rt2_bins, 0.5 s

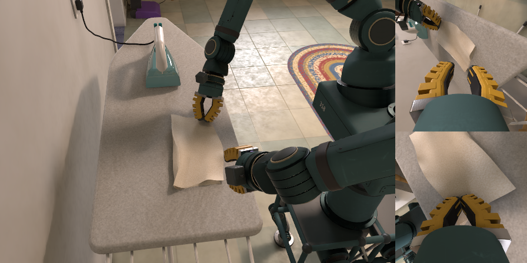R 552 -97 898, 30 58 -76, 89 -45 1, 0. L 533 189 1002, 26 -69 -67, -6 68 -73, 28. Camera 671 619 1514, -10 -73 -68, -99 13 0

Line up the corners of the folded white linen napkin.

0 127 124 145 127 128 128 255 128 128 128 128 128 128 178
